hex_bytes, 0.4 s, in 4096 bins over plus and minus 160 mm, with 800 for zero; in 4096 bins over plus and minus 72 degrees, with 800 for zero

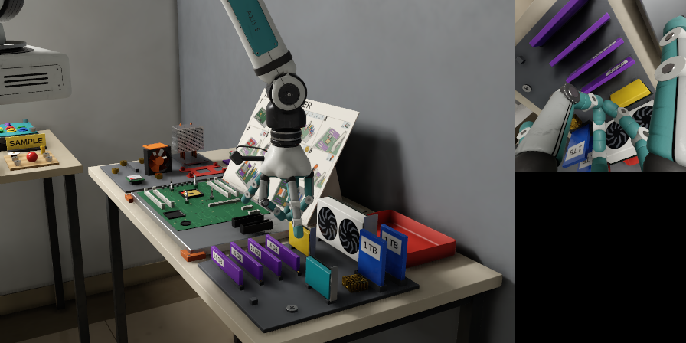R 56 440 1138, 1 100 0, 88 0 47, 2, tips 0 -8 139, 107 -35 135, 7 7 141, -7 6 141, -107 -35 135. Base. Camera 555, 0 29 96, 100 0 0

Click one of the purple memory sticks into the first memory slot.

7D57FB807800804800D9480080080080080080080080080080080080080080080081A8C2800
